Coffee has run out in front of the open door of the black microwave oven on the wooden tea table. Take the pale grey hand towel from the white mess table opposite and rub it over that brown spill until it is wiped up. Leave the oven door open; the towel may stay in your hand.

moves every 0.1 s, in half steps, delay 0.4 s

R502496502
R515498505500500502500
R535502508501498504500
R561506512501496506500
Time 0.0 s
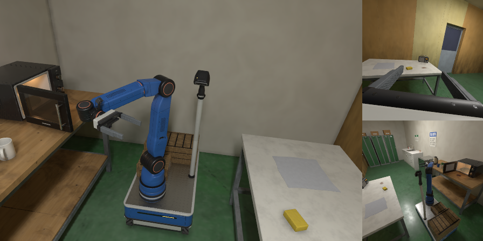C528 R449642488589507455455501411128

R579510515501496508500
R598510520502496511500
R610514522502494512500
R616516523502494512500
R616516523502494512500
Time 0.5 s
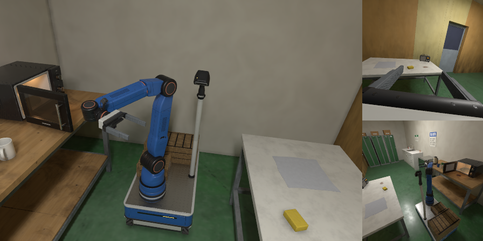C528 R459644490590511457457500410128

R616516525504494513500
R616518525504494515500
R616516525502494514500
R612516524502494512500
R608516522502494511500
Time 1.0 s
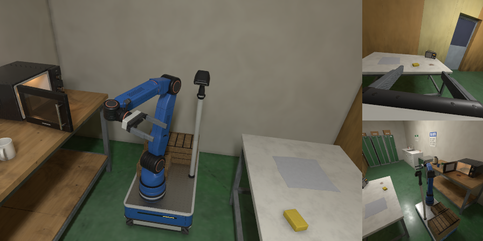C528 R487648495590521463462499408128

R602516521502494512500
R598514520502496512500
R594512519502496511500
R594512519501496508500
R592514519500494510500
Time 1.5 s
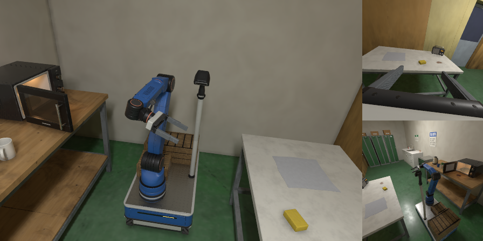C528 R514653500590531468468497405128

R592514521502494511500
R594514519502496511500
R598516520503496509500
R600518520502494511500
R604518521502494511500
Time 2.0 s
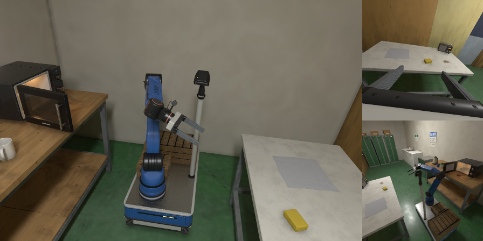C528 R537657505588540473472495404128

R608518522502494511500
R612520522502492511500
R614522522502492512500
R618522523502492512500
R617522525502494511500
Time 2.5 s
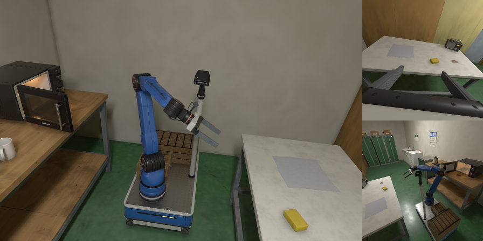C528 R562662510584548477476495403128

R616524525502492511500
R616522525502492511500
R616524523502492512500
R616524523502494512500
R614526522504494511500
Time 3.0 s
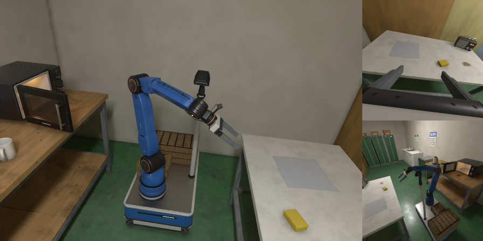C528 R589668515580557482482494402128

R614526524504492511500
R612526524502492511500
R612526524502492511500
R612528524502494511500
R612528524502492511500
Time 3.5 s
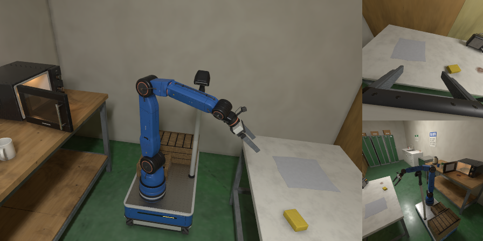C528 R617675520574566488488495401128

R610528524502492511500
R608528524504492511500
R608530524502494511500
R608532524502494511500
R606534523502494511500
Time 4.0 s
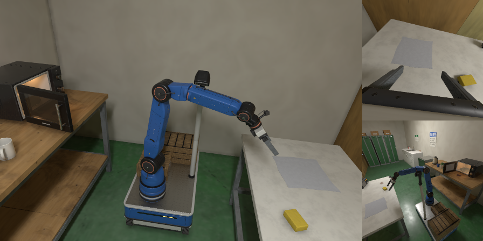C528 R645683526567574494495496400128

R606534523502494511500
R606536523502492511500
R606538523502492511500
R604542521503494509500
R602544523
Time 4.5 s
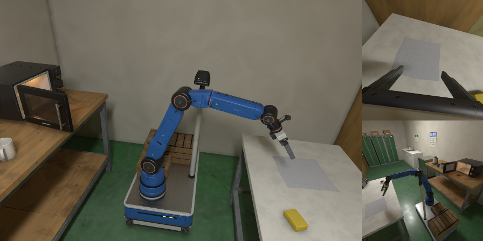C528 R672691531559581499500498400128

R592546519
R580544517500500500500
R563536514
R547530510
R526516504
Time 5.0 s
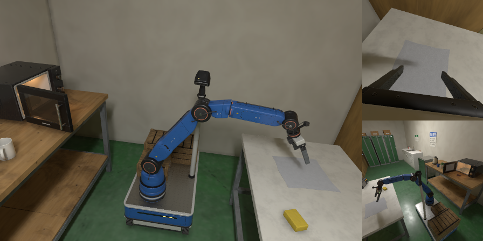C528 R698703536553585502504500400128

R512506504
hold
hold
hold
hold
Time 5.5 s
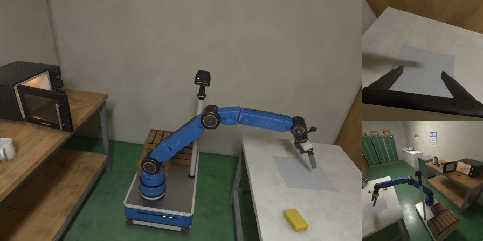C528 R709710538552585502504500400128

hold
R496492501
hold
hold
hold
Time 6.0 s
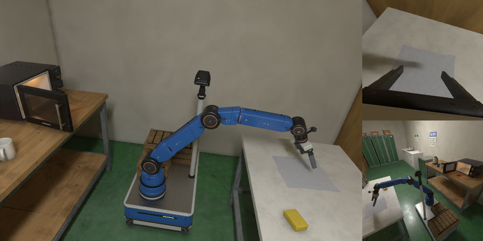C528 R709710538553585502504500400128

hold
R498508502
R496522501
R496536501
R494542501
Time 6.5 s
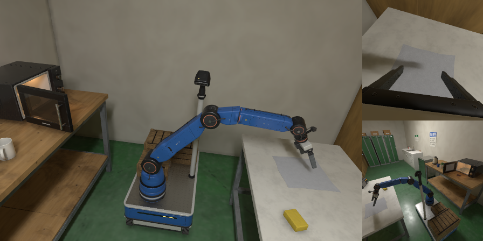C528 R709710538553585502504500400128

R496546501
R494546499
R496546501
R496544499
R498538502
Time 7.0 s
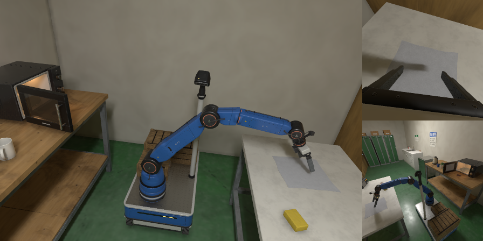C528 R708719538553585502504500400128

R496530501
R498522502
R498516502
hold
R500510502
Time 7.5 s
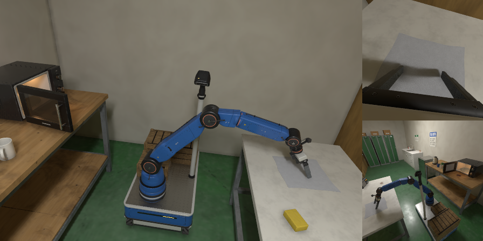C528 R708731538553585502504500400128

R500508502
R498506502
R498504502
hold
hold
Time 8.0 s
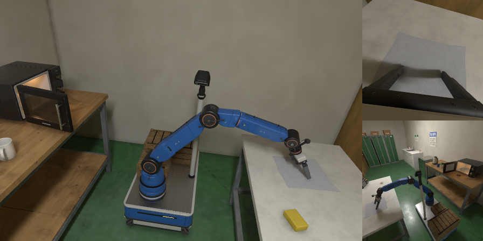C528 R708731538554584502504500400128

R498504502500500502490
R498504502500500502490
R496504501500500500490
hold
R496502501500500502490
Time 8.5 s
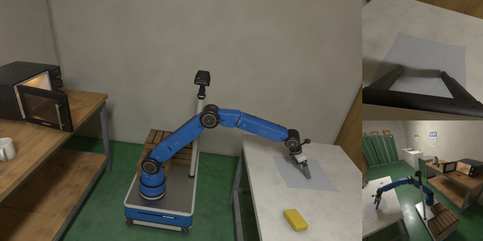C528 R708731538553585502504500400128

R495502503500500502490
R495504503500500502490
hold
R496502501500500502490
R496502501500500502490
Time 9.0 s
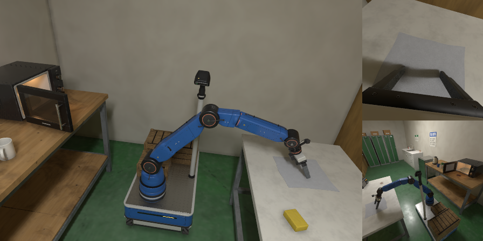C528 R707731538553585502504500400118

R496502501500500500490
R495502503500500500490
R495502503500500502490
R498502502500500502490
R500502502500500502490
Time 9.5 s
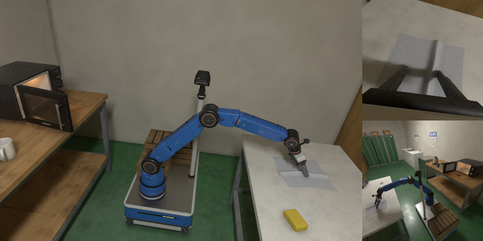C528 R706731538553585502504500400089

R498502502500500500490
R498502502500500500490
R498502502500500500490
R500502502500500502490
R500502502500500502490
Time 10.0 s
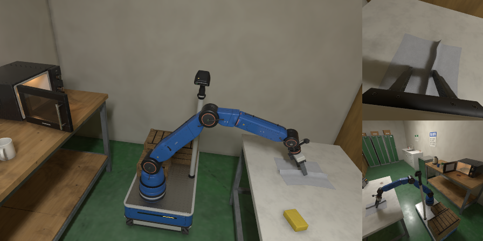C528 R706731538553585502504500400068

R500502502500500502490
R500502502500500500490
R498502502500500500490
R498504502500500500490
R496502501500500500490
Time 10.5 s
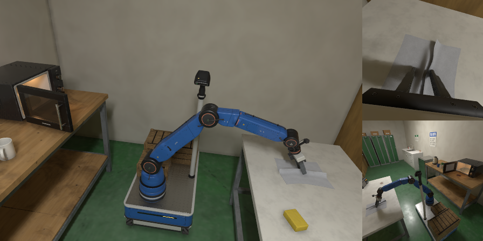C528 R706731538553585502504500400039

R496502501500500502490
R498504502500500502490
R498504502500500502490
R498502502500500500495
R498502502500500500495
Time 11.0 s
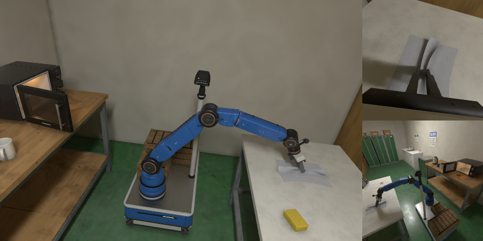C528 R705731538553584502505500400019

hold
hold
hold
hold
R498494502500500500500
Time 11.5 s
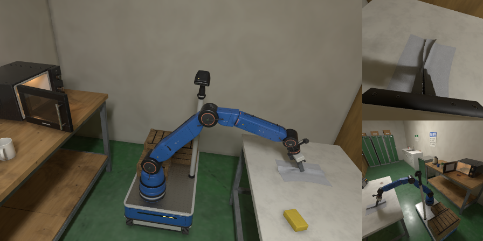C528 R705731538554584502504500400003

R496484501500500502500
R491470503
R484448501
R476428498500502500500
R465408492
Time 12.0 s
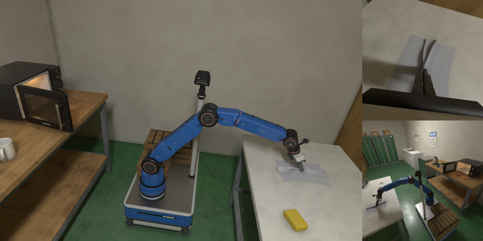C528 R705730538553585502504500400003

R455398491500504502500
R446396485
R442400483500504502500
R435404477500504502500
R431408477500506502500
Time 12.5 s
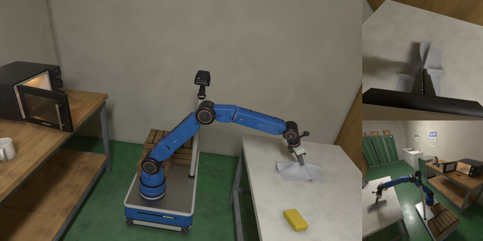C528 R698713536553585501503500400003

R428410472500506500500
R424416471500506500500
R420420469500508502500
R418422468500508502500
R416426466500508502500
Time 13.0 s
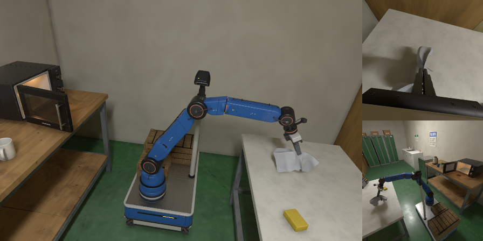C528 R682690531552585499499500400003

R412430466500508502500
R409436463500510502500
R406440465500510502500
R403444462500510502500
R403448462500512500500
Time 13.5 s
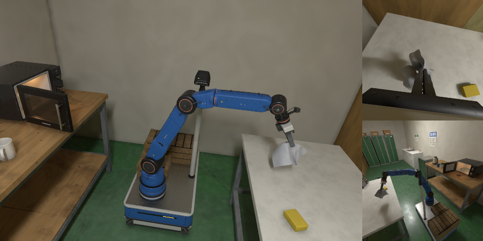C528 R662672522551586496492500400003

R401450460500512500500
R399454459498512500500
R397458459498512500500
R397462459498514500500
R398464457500516500500
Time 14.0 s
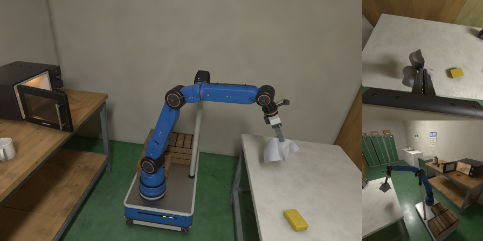C528 R638659512551586492483501401003

R398466457500516500500
R395466459500516500500
R397470459498516502500
R412474466498514502500
R431480473498512502500
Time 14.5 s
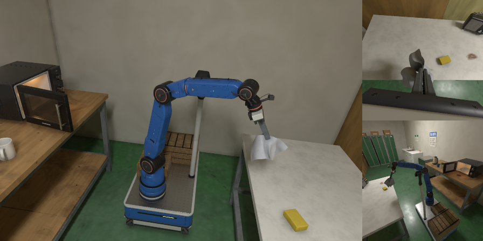C528 R613651501551585486471501404003

R460488483
hold
hold
hold
hold
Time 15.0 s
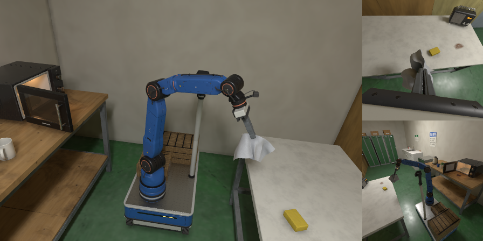C528 R593646493549585480462500408003

hold
hold
R503496505
hold
hold
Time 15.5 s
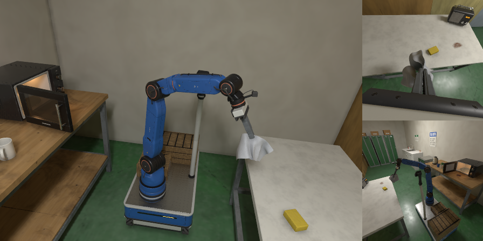C528 R593646493548585480462500408003

hold
hold
hold
hold
hold
